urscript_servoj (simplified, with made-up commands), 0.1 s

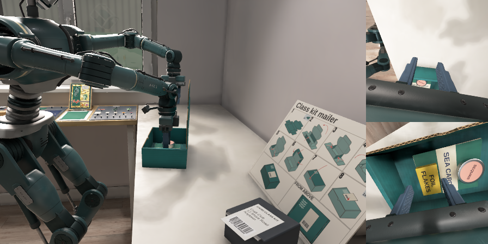R joints 81 13 -103 70 87 -73 58, 519 -49 62, 0 -1 -100, 0 100 -1, 59. L joints 101 46 -114 87 104 -71 -59, 517 252 168, 0 -11 -99, 100 -9 1, 40. Torso joints 386. Base. Camera 618 -1005 441, -4 96 -29, 100 5 2
right: servoj([1.4178, 0.2277, -1.8039, 1.2204, 1.5131, -1.2810, 1.0159])
right: rq_move(117)
left: servoj([1.7709, 0.8012, -1.9864, 1.5146, 1.8232, -1.2431, -1.0229])
left: rq_move(162)
set_torso([0.386])
set_base([0.000, 0.000, 0.0000])

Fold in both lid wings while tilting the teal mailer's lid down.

right: servoj([1.4981, 0.2752, -1.7664, 1.3037, 1.5548, -1.3391, 0.9990])
left: servoj([1.7339, 0.7537, -1.8957, 1.3405, 1.9856, -1.2652, -1.1395])
set_torso([0.382])
